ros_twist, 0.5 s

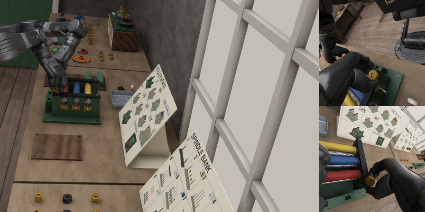R 523 -86 141, 0 0 -100, 79 -61 0, 23, tips 15 27 124, 24 66 125, 6 65 125, -10 43 56, -22 42 51. L 524 70 141, 0 0 -100, 61 79 -1, 23, tips 15 -27 124, 24 -65 125, 6 -66 125, -10 -43 56, -22 -42 51. Base. Camera 559 -1701 918, 22 87 -45, 97 -17 15

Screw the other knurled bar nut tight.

right_twist: {linear: {x: -0.001, y: -0.001, z: 0.002}, angular: {x: -0.02, y: 0.01, z: 1.58}}
right_gripper: {position: 0.031}
right_thumb: {thumb_x: -0.003, thumb_y: -0.024, thumb_z: 0.004}
right_index: {index_x: 0.003, index_y: 0.014, index_z: 0.002}
right_middle: {middle_x: -0.001, middle_y: 0.015, middle_z: 0.003}
right_ring: {ring_x: 0.000, ring_y: 0.000, ring_z: 0.000}
right_little: {little_x: 0.000, little_y: 0.000, little_z: 0.000}
left_twist: {linear: {x: -0.001, y: -0.001, z: -0.001}, angular: {x: 0.03, y: 0.01, z: 1.59}}
left_gripper: {position: 0.033}
left_thumb: {thumb_x: -0.001, thumb_y: 0.018, thumb_z: 0.002}
left_index: {index_x: -0.001, index_y: -0.015, index_z: 0.002}
left_middle: {middle_x: 0.000, middle_y: -0.015, middle_z: 0.002}
left_ring: {ring_x: -0.001, ring_y: 0.000, ring_z: 0.002}
left_little: {little_x: 0.000, little_y: 0.000, little_z: 0.000}
cmd_vel: {linear: {x: 0.000, y: 0.000}, angular: {z: 0.000}}
